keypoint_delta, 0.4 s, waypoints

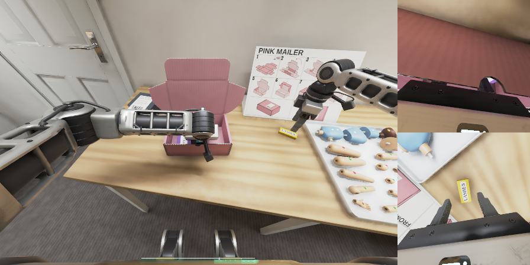R 393 380 384, 0 100 0, -50 0 -87, 62. L 8 425 349, -1 86 50, -100 0 -2, 51. Base. Head 0 49. Camera 1246, 0 75 66, 100 0 0

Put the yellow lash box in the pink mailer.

R499541499503501498496501502 L500445496500500500500500500 B500500500
